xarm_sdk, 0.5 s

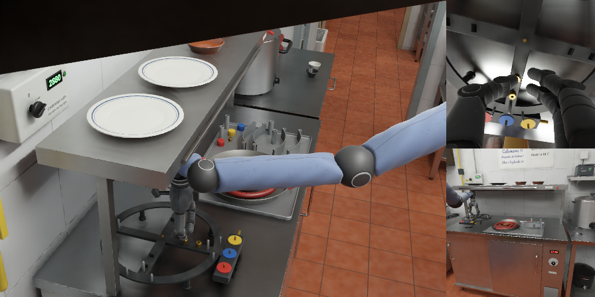R 1010 -403 89, -5 2 -100, -34 -94 0, 14, tips 0 -16 175, 15 21 178, -15 21 178. Base. Camera 1214 727 1070, -23 -83 -51, -97 23 5
arm.set_servo_cartesian([1010.3, -402.9, 89.0, 180.0, 3.3, -19.9])
arm.set_gripper_position(78)
arm.move_thumb(0.0, -15.6, 175.2)
arm.move_index(15.2, 20.9, 178.4)
arm.move_middle(-15.2, 20.9, 178.0)
base.move(0.0, 0.0, 0.0)

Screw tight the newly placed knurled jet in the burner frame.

arm.set_servo_cartesian([1015.0, -395.3, 71.9, 180.1, 0.7, -19.8])
arm.set_gripper_position(115)
arm.move_thumb(0.0, -21.6, 176.4)
arm.move_index(15.2, 21.6, 178.4)
arm.move_middle(-15.2, 20.6, 177.9)
